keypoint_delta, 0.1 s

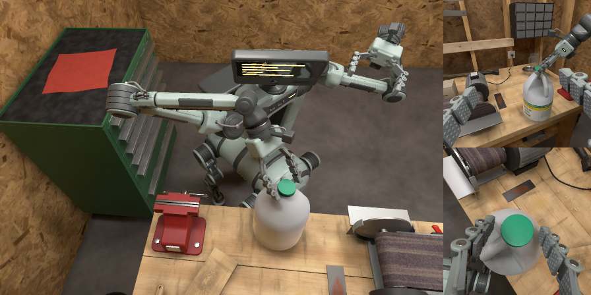R 131 682 386, 40 76 -51, -78 0 -63, 70. L 387 559 630, -47 7 -88, -87 -19 46, 116. Camera 1780, -4 80 60, 100 6 0

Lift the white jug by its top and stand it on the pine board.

R500500500500500500500500500
